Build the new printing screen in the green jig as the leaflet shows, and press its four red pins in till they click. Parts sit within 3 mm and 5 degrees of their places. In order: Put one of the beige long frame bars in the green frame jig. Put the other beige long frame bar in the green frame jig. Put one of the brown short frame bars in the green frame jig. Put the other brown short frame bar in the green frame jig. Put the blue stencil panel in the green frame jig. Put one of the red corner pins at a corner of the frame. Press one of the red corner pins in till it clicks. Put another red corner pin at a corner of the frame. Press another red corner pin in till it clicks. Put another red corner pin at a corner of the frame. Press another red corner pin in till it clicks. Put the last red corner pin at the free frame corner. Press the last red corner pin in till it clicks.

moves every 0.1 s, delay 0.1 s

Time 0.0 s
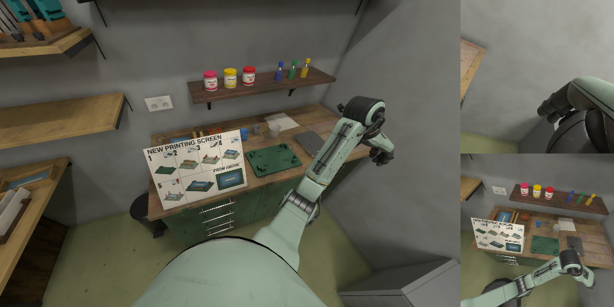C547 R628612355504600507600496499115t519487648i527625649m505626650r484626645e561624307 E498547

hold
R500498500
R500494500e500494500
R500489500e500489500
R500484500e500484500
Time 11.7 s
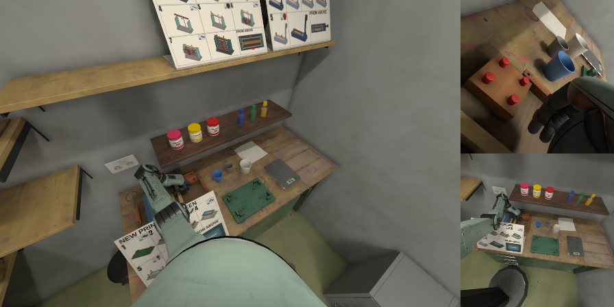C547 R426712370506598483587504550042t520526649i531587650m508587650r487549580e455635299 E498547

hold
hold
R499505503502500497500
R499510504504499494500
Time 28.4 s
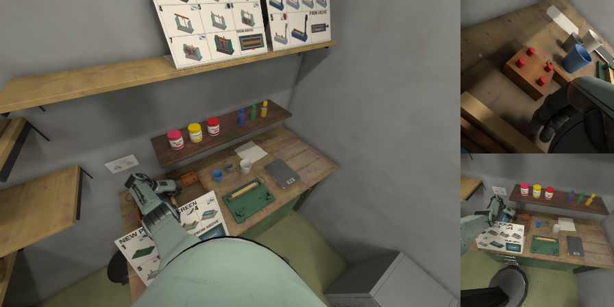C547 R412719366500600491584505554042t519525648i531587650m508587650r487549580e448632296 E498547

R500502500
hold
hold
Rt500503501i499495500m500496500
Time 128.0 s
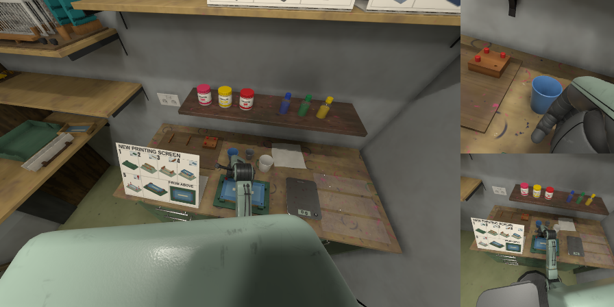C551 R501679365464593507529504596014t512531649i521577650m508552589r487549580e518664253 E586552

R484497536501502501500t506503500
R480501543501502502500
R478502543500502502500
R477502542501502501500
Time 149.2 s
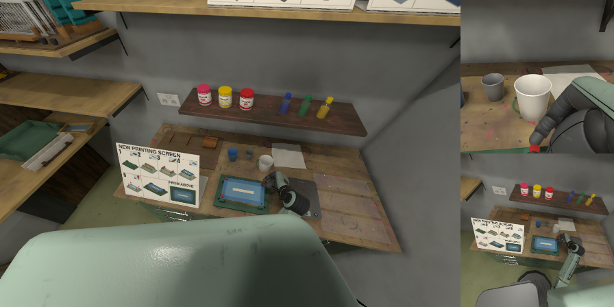C551 R549681348452583528552501586001t519543648i522572650m509554576r487551568e521666236 E586552

R500510500t500507497i500494498
R500508500t500505498i500495499
R500506499t500507498i500493499
Rt500508498i501492498
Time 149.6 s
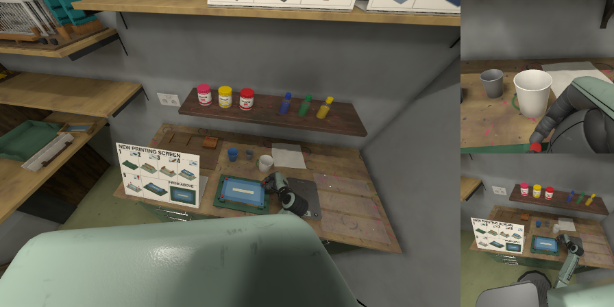C551 R549684348452583528552501586000t520544648i521572650m509554576r487551568e520666236 E586552

Rt500509498i501490497
Rt501511497i502488496
Rt501512496i502488496
Rt500506498i501494498
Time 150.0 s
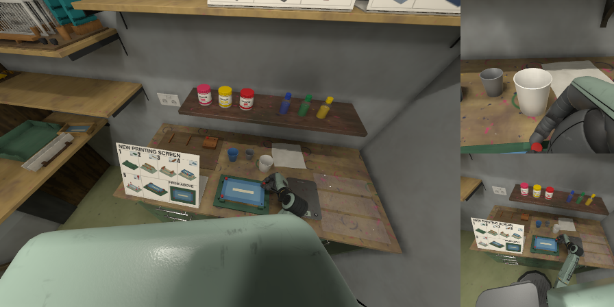C551 R549685348452583528552501586000t520544648i521571650m509554576r487551568e520666235 E586552

Rt500499500i500501500
R500501500
Rt500499500i500501500
Rt500499500
Rt500499500i500501500
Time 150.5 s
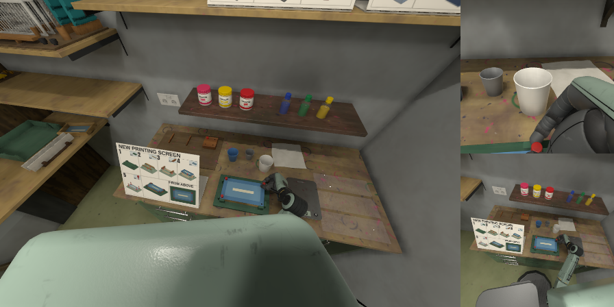C551 R549685348452583528552501586001t520543648i521573650m509554576r487551568e520666235 E586552

Rt500494500i499505500m500500501r500500501
Rt500494500i499506499m500501504r500498505
Rt500494501i499504500m499499508r500497508
Ri500501500m499499505r500497508
R500493500499500498500m499499507r500499506
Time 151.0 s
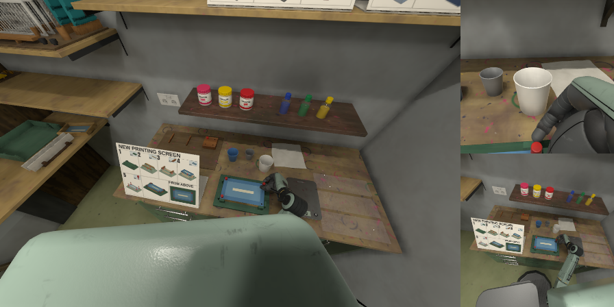C551 R549685348452583528552501586010t519537648i521579650m509554580r487549572e520666235 E586552

R499482500498500495500t500499500m500499506r500500504
R500481504496500493500m500500506
R504490510495500493500
R507497514495500492500
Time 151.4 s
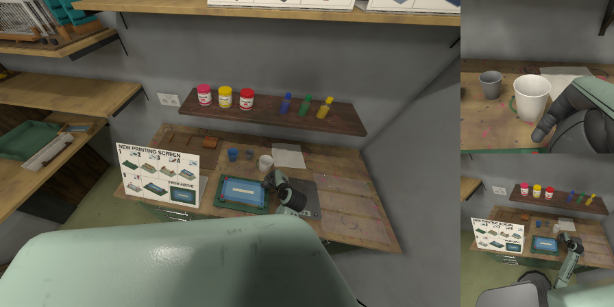C551 R550679349459588524552500585012t519535649i521578650m508552589r487548579e521666238 E586552

R507500514494500492500m500500501r500500501
R505502510496500493500
R502506504
R501509500
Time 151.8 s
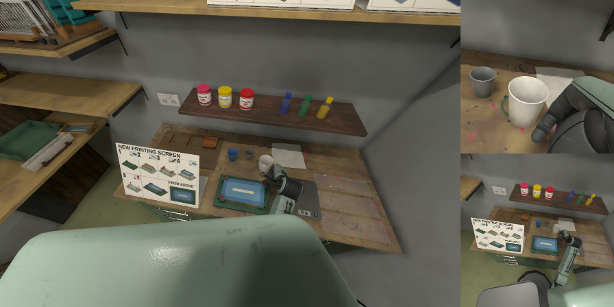C551 R553680353468593519552501585012t519535649i521578650m508553590r487548580e524665245 E586552

R500509498
R500509498499500500500
R501510499
R501512499t496498500
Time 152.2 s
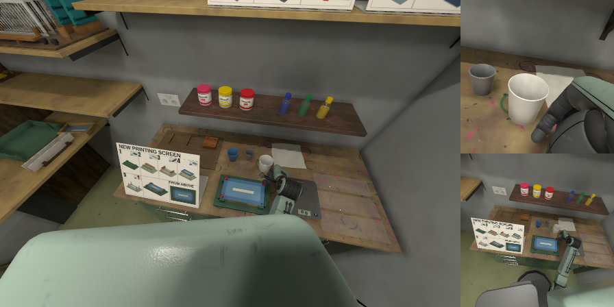C551 R553682354469593518552501585010t523536648i521578650m508552590r487548580e524665245 E586552

R500513499t495497501
R500512499t494497501
R500513498t493497501
R500514498
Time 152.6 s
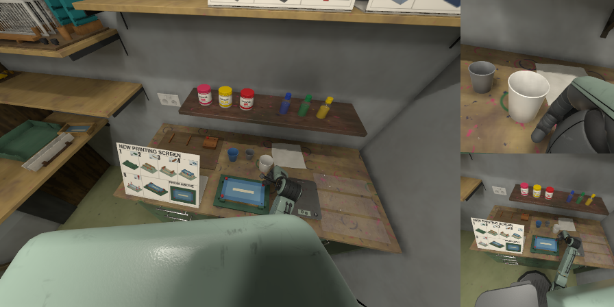C551 R553683354469593518552501585010t524536649i521578650m508552590r487548580e524665245 E586552

Rt491496500
Rt490495500
Rt488495500
hold
R500509500t487495501
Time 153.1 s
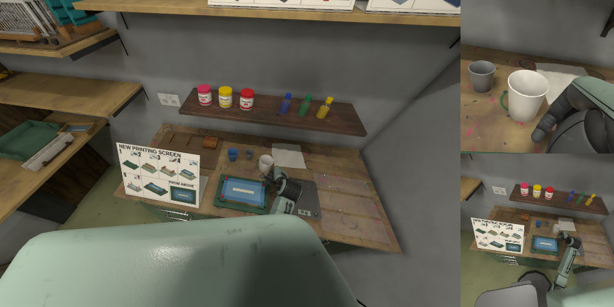C551 R554684353468593518552501585010t524536648i521578650m508552590r487548580e524665245 E586552

R499503501t486495501
R499496501t486494501
R500491500t487495500
R497487502t497498500
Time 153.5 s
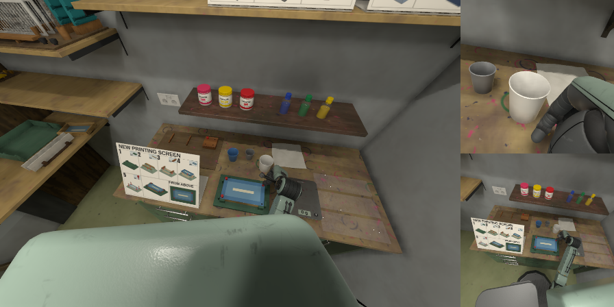C551 R553683353468593518552502585012t518534649i521578650m508552590r487548580e525665245 E586552

R493483507501500500500t507502500
R484483516t510504500
R473484527501500501500
R467487534
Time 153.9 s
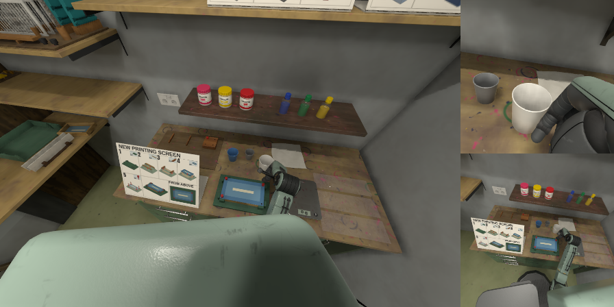C551 R549676357469593519552501585014t516532649i521578650m508552590r487548580e525665249 E586552

R465490536501500500500
R464493536502501500500
R463496536
R463498536501500501500
